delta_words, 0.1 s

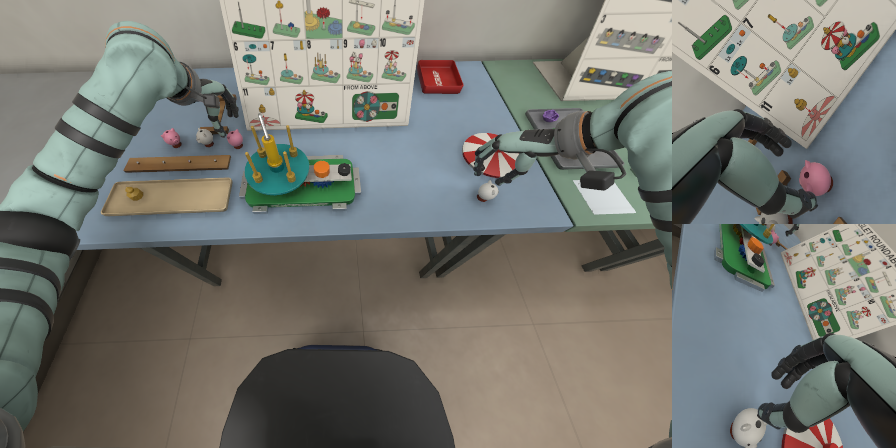R 295 364 298, -1 100 0, -73 -1 68, 27, tips 13 20 104, 20 59 105, 5 59 105. L -245 367 451, 0 100 0, -15 0 -99, 50, tips 13 -8 105, 20 -71 105, 6 -71 105. Base. Head 1 46. Camera 439, 0 88 47, 100 1 0

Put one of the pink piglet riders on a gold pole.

R right 19 down 6 cw 3 tipright 1t500500500i500500500m500501500 L right 0 open 1t500500500i500500500m500500500 B500500500
